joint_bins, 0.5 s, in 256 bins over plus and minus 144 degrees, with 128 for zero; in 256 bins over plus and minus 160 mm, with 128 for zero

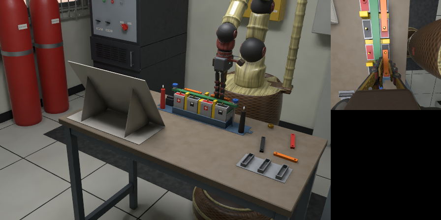R joints 5 -16 33 118 0 45 91, 411 -32 132, -1 0 -100, -99 10 1, 15. Torso joints 186. Base. Camera 1799 413 713, -80 -42 -42, -47 88 2

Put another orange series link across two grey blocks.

128 128 128 128 128 128 128 0 128 128 128 128
